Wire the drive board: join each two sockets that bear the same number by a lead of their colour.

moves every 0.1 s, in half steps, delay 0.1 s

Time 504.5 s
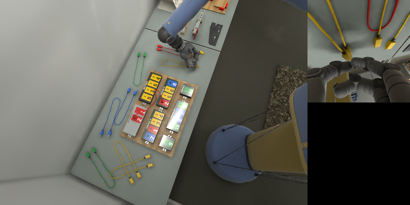C571 R562773416566574488544474586000t500475666i515494658m485474618e577629447

Ri500502503
Ri500502503
hold
R502498498502498500500
R499498494506492499500i500501501
R495500487512486498500i500501501
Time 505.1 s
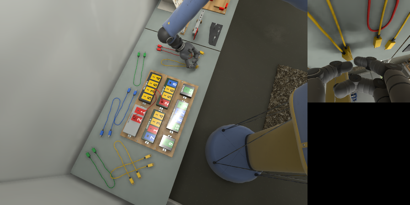C571 R562774416567574490543473586000t500475666i515498663m485474618e577629447

R492500483516482497500
R492500483518480496500i500501501e443502450
R492500483516480497500i500501501e433496442
R492500483515480495500i500501501e432492434
R495500485515482495500i500501501e438500437
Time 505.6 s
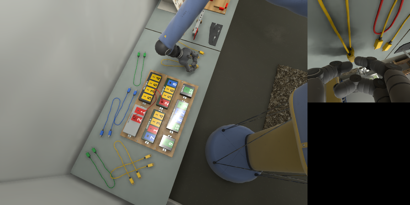C571 R560774413569572510528461588000t500475666i515499664m485474618e565628437

R493500485516482497500e448508443
R498500490510488498500i500501501e468510464
hold
hold
Ri500501501
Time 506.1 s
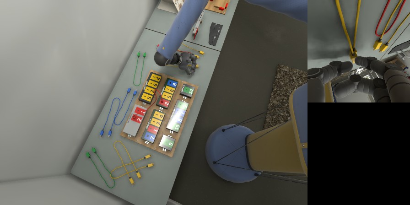C571 R559775412569569523518453586000t500475666i515500665m485474618e556628426

hold
Ri500500501
Ri500500501
Ri500500501
hold
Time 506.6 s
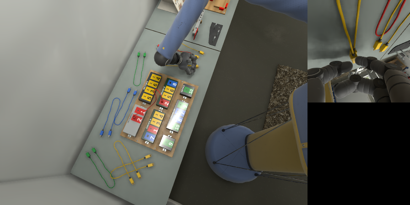C571 R558775412569569523518453586000t500475666i515501667m485474618e555628426

Ri500501501
Ri500504502
Ri500504502
Ri500504502
Ri500504502
Ri500504502
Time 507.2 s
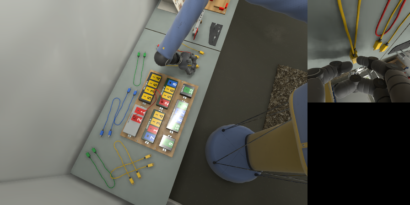C571 R559775412569569523518453586000t500475666i515504669m485474618e555628426

hold
hold
Ri500502501
hold
Ri500501501
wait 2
R502496500t500498503i500504504
hold
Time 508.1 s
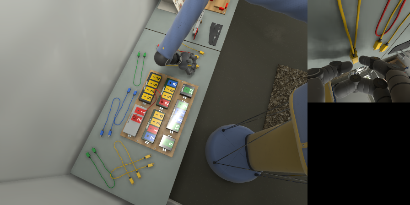C571 R559775412569569523518453586000t500475666i515509672m485474618e555628426

Ri500505504
Rt500499501i500504503
Ri500503503
hold
R502498500t500499499
R502500502496506501500
R504504501492512502500
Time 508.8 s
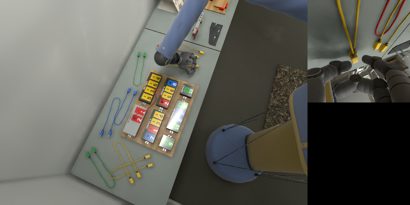C571 R559775412569569523518453586000t500473669i515517678m485474618e556628426

R505506503490516502500t500501499
R502506502490514502500
R502508502494508501500
R502510500t500501499
R502508498t500501499
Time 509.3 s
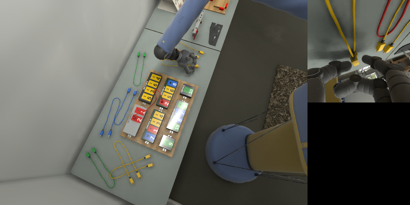C571 R559777413570571511527459587000t500473667i515516678m485474618e560629431

R502506498t500501499
R502502500
R502500502t500501500
hold
hold
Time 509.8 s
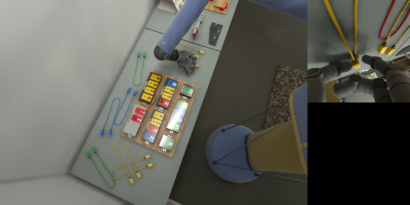C571 R559779413570571511527459587000t500474666i515516678m485474618e560631431

hold
hold
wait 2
R504496497
hold
hold
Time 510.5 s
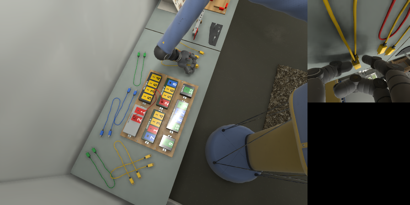C571 R559779413570571511527459587000t500475667i515516678m485474618e560631431

hold
R499498496508496500500
R499500496514492499500
R499500496512492498500
hold
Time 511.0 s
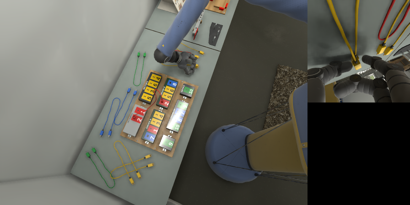C571 R559780413570570517524454586000t500475667i515516678m485474618e558631428

hold
hold
hold
Ri500495498
hold
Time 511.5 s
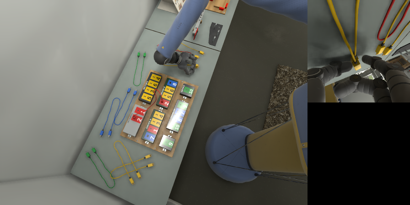C571 R559780413570569519523453585000t500475667i515516678m485474618e557632427

hold
R502496498i500495498
Ri500495498
hold
Ri500496498
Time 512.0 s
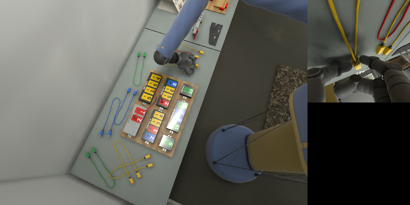C571 R558779413570569519523453585000t500475667i515509675m485474618e556631427

Ri500496498
Ri500496498
Rt500500499i500496498
Rt500499499i500496498
hold
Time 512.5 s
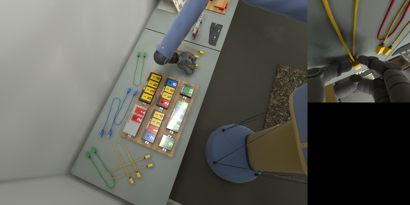C571 R558779413570569519523453585000t500474666i515506674m485474618e557631427

hold
R504492497t500501500
R504488497t500503500
Rt500504499
R502494498t500506498
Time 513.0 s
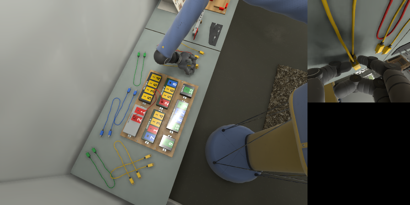C571 R559778413570569519523453585000t500474666i515505673m485474618e557631427

hold
Rt500505498
hold
R504492497t500495503
R504484497t500493504
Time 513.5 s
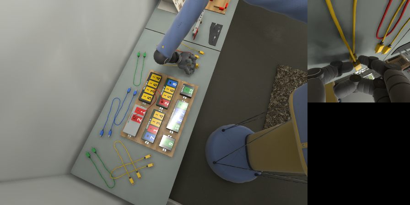C571 R559778413570569519523453585000t500477665i515507674m485474618e557631427

R502476498t500492504
R502472498t500496501
R502478498t500501498i500498499
Rt500503499
R504494499500500500500t500503500
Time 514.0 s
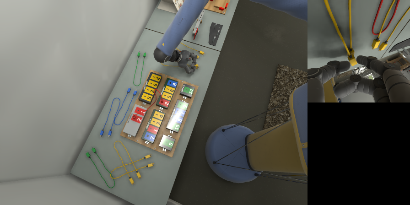C571 R559774413570569519523453585000t500470668i515503672m485474618e558627429

Rt500502501
Rt500501501
R502498498i500508505
hold
Ri500508505
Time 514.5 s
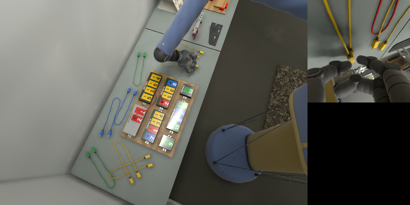C571 R559774413570569519523454585000t500473669i515506674m485474618e558627429

Ri500504502
hold
hold
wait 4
R504502497496504501500
R505506495490508502500
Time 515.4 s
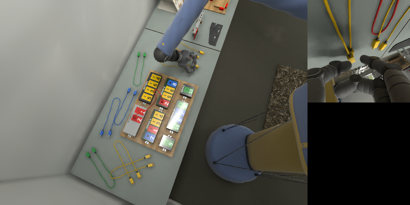C571 R559774413570569518523454585000t500473669i515512678m485474618e558627429

R507510494488508502500t500501499
R507510494488508502500t500502497
R505512495
R502514498t500500499
R502514498t500499501
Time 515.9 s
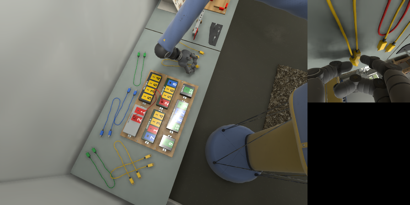C571 R560777412570571509529461587000t500475666i515512678m485474618e562629433

R502508498t500499502
R502504500t500499502i500500501
R504504501
Ri500498501
Ri500497501
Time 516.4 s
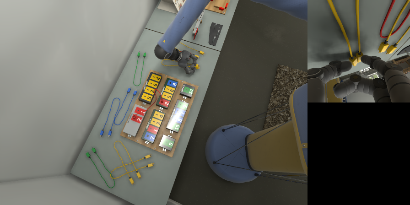C571 R559779412570571509529461587000t500473668i515514678m485474618e561631432

Rt500502498i500495500
Rt500501500i500493499
Rt500500501i500492498
Rt500499501i500491497
Ri500491496
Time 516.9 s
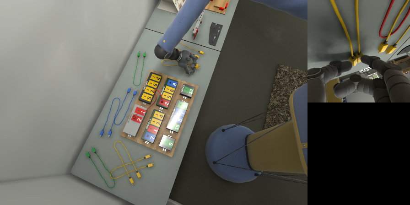C571 R559779412570571509529460587000t500473668i515513679m485474618e561630432

Rt500501497i500491496
R502500498t500500497i500493496
R501492496i500494497
R499482494t500501497i500496499
R497468496t500503497i500500501
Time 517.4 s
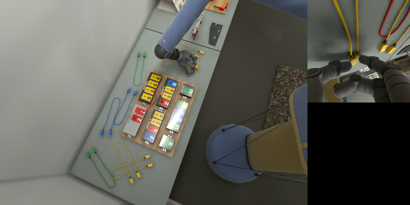C571 R559778412570571509529461587000t500473666i515508676m485474618e561630432

R495464497t500504498i500505504
R498476498t500501502i500505503e495486495
Rt500499503i500504501
Rt500498504
Rt500498503
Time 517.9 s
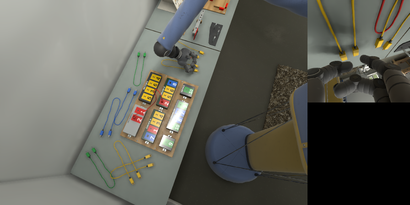C571 R558773412569571509529461587000t500475666i515512678m485474618e562626433

hold
Rt500499500
Rt500500499
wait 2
R502496498t500506499i500504500
hold
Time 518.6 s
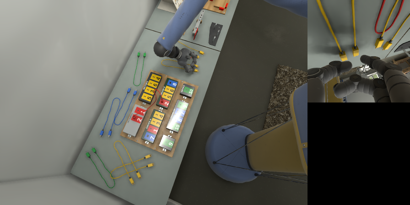C571 R558773412570571509529461587000t500473667i515513678m485474618e562626433

hold
Rt500502500
hold
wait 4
R502502487503506504500t500501499
R502508479507510505500
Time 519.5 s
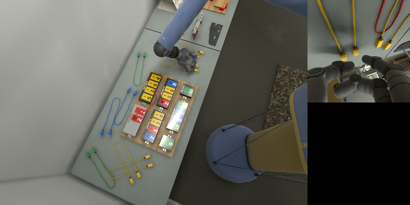C571 R558773412570571508529461587000t500479667i515517678m485474618e562626433

R501510473509512506500
R501510473510512508500
R501510473510512510500
R501512475510512508500
R503512483
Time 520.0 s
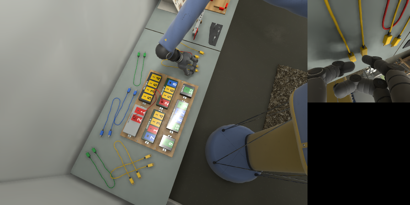C571 R558777406565575507541456580000t500480666i515517678m485474618e563628435

R506514491
R505512497
R504508497
R502504500
hold
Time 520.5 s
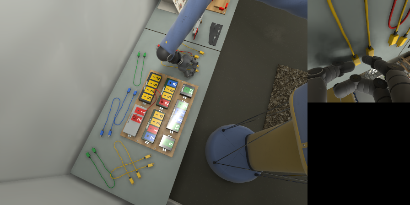C571 R559780404565576507543456579000t500480666i515516678m485474618e563630434

R502498500
hold
hold
Ri500495498
hold
hold
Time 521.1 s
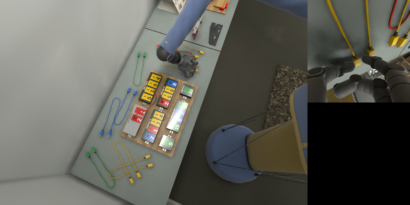C571 R559781405565576507543456579000t500480666i515516678m485474618e563631434

Ri500495498
hold
Ri500495498
hold
hold
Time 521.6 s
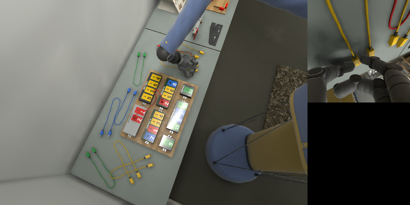C571 R559781405565576507543456579000t500480666i515511676m485474618e563631434

Rt500500499
hold
hold
R501498494
R500498490
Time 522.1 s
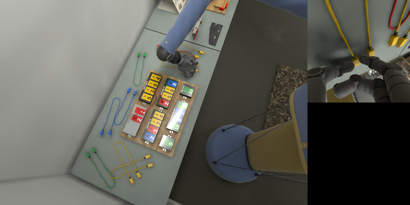C571 R559781405565576507543456579000t500479665i515510675m485474618e563631434

R499500486
R499500486
R500502488
R500502492
R501504496
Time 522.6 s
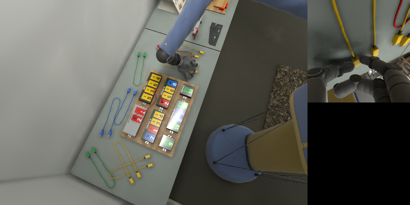C571 R558781402565576507543456579000t500479665i515510675m485474618e562631433

hold
R502502500t500502500
Rt500503500i500498499
hold
Rt500503500
R504502499t500503499
R504494501
